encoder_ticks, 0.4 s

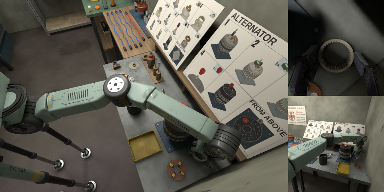R joints 5 99 95 53 87 93 78, 822 -328 29, 10 10 -99, 70 -71 0, 69. Torso joints 584. Base. Camera 562 -398 679, 17 54 -82, 93 -35 -4
2105,3178,3130,2655,3043,3109,2930,69,584,0,0,2048

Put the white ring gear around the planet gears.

2051,3218,3101,2806,3015,3135,2838,63,584,0,0,2048
